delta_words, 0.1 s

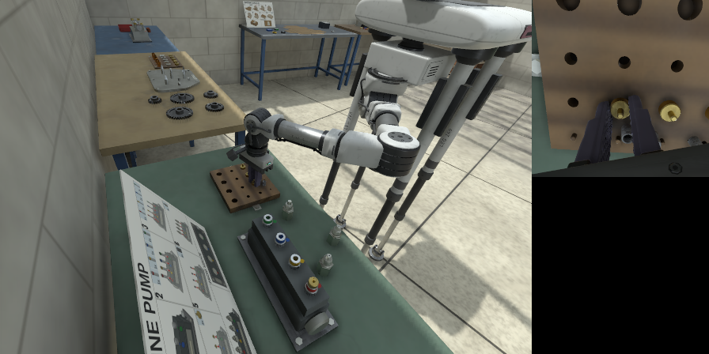R 5 559 650, 0 100 0, -71 0 71, 19. Base. Camera 596, 5 64 77, 100 -8 0

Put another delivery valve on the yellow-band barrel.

R up 10 close 10
